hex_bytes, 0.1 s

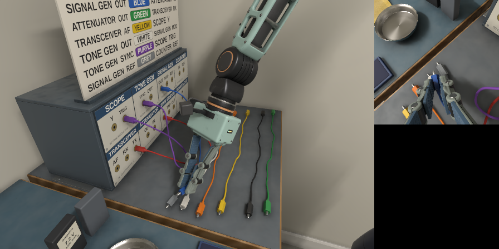R -7 385 378, -38 87 -31, -65 -2 76, 14. Camera 440, -1 51 86, 100 3 0

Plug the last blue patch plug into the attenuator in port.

75979B79C74F80293CFFF
